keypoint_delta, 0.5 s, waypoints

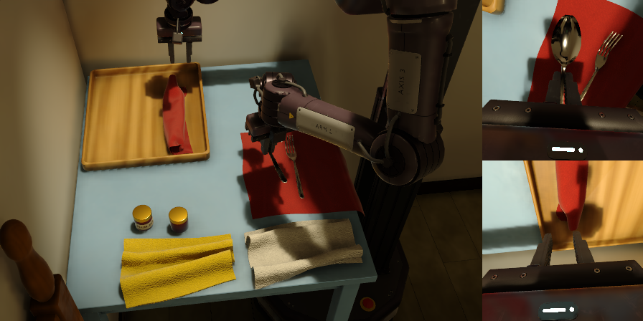R -162 906 1158, -6 99 10, -99 -5 -13, 32. L 64 952 873, -6 99 11, 93 1 37, 6. Base. Camera 1039, 0 75 66, 100 0 0

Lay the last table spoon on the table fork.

R500500500 L560525505503499497509499510 B500500500
